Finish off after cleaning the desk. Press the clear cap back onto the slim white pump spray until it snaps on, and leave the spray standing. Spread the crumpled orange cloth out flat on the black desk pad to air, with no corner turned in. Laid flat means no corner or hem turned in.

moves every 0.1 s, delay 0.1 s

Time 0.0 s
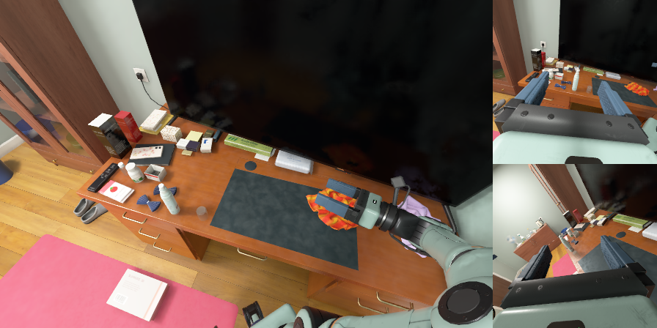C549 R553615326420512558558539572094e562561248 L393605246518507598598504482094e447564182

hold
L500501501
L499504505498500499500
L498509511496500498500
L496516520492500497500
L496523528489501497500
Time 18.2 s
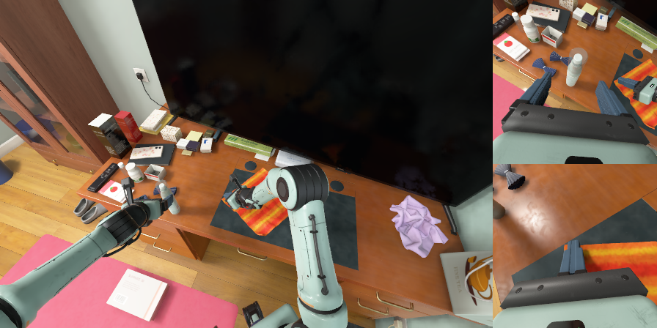C549 R479696368446571544562499578000e531590311 L426650340494568573600500507085e419576231

R498501469499485499500
R499501469499485499500
R501502470498486499500
R501502471499487499500
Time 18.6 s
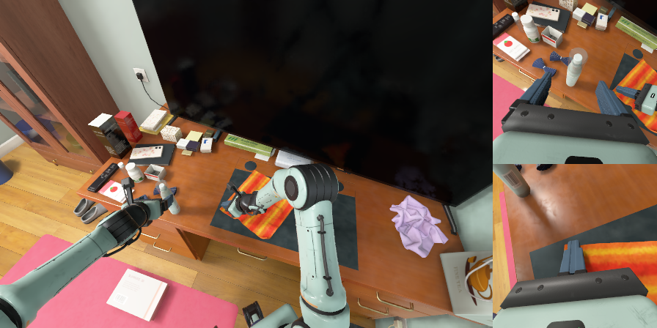C549 R477697357439572533547499588000e535588310 L426650340494568573600500507085e419576231

R502502480499490499500
R501502489
hold
hold
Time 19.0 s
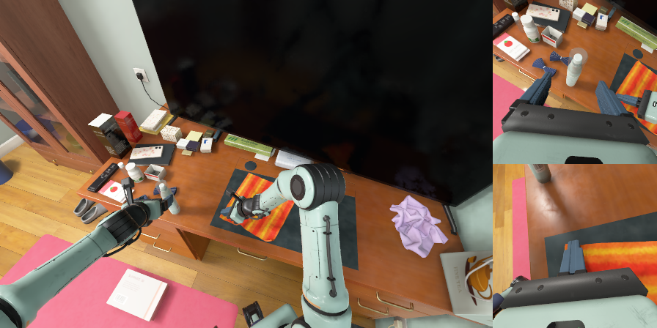C549 R477697350436573524535499594000e538587310 L426650340494568573600500507085e419576231

hold
R504484501 L521502494499504500490
R510468503500501500510 L543504488498509500480
R522457508500506500500 L561505483498513501500
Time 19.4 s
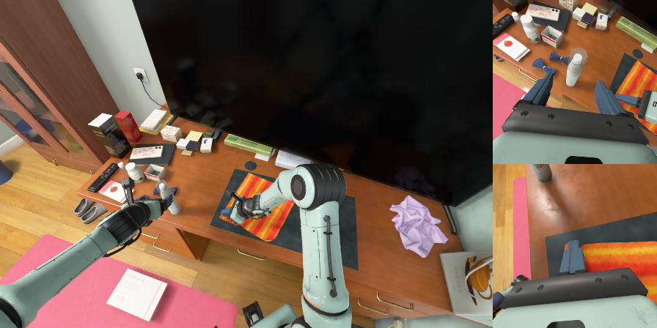C549 R477696349436573524535500594000e539587309 L427650339495569573600500507075e420575231

R534461512500512500512 L563506481498513501491
R546468517500517501500 L562508481498513501500
R553472520501519501512 L561510482498513500490
R558474522501519501500 L562511482498513500500
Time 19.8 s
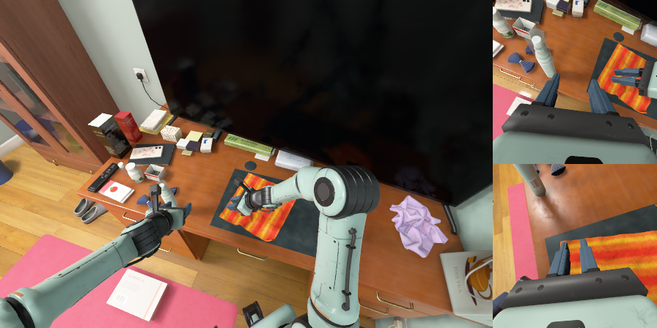C549 R488682353439573531546500589022e547577300 L449652333505570571600501491056e423573230

R559475522501519501512 L562513482498513500491
R560475522501519501500 L561514482498513501500
R560475521501520501512 L560515482497513501490
R560475521501520501500 L560516482497512500500
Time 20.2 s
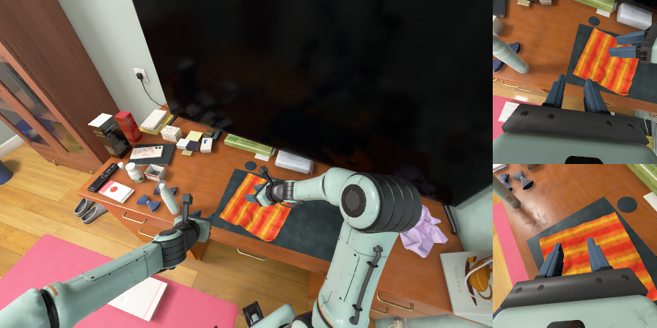C549 R506674360446572544563499578046e555572290 L468655327515572568597501477037e425574235

R560475521501520501512 L560517482498512500491
R561475522501520501500 L559519482498512500500e505518536
R561475522501520500512 L559520482498513501492e509520538
R561475521501519500500 L558521482498513500500
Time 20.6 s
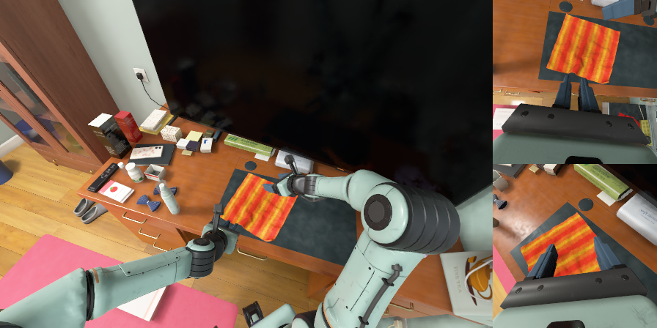C549 R528665367458570557580500560070e560568282 L490661320524574563593501462018e427578246

R561475520501519501512 L558522482498512500490
R562475520501520501500 L557523482498512500500
R558476519501519501500 L554522483498511501500
R540483514500513500500 L537516488499508501500
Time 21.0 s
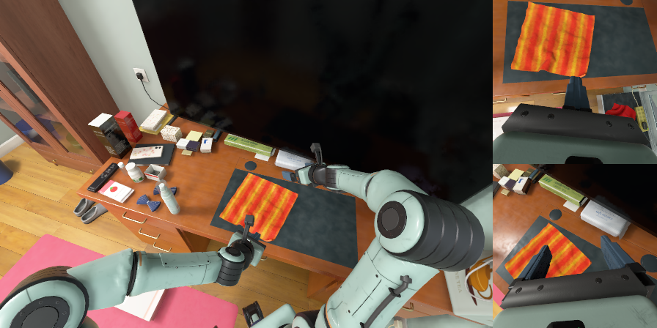C549 R553654375474569567593500536094e562567278 L513670313534576556585501447000e433585260

hold
R504498501500502500500
L500500500
hold
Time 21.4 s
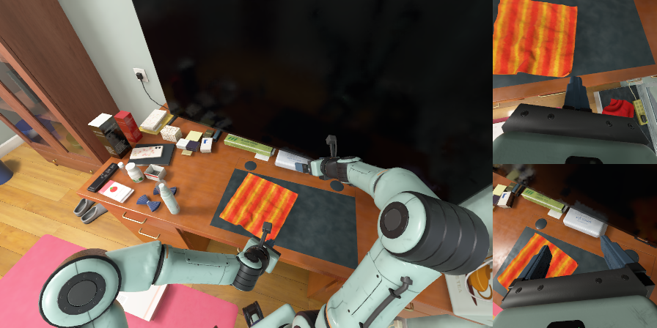C549 R563650379482569570597500525094e563567277 L523674310537577553581501441000e439589266

hold
L501510514501500498500
L501520528503500497500
L501528539504500497500
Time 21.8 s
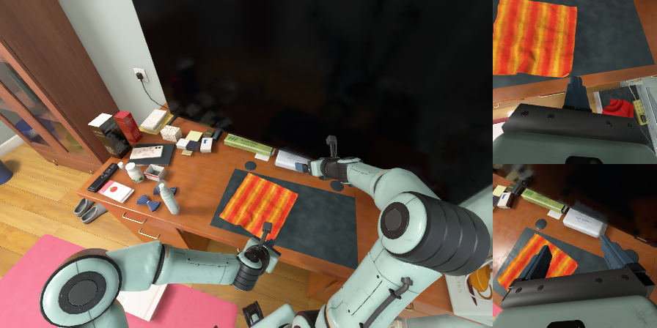C549 R563650379482569570597500525094e563567277 L523674311538576553581501441000e438590267

L501528540504500497500
L501528536504500497500
R500500500 L501528531504500497500
L501528523503500498500
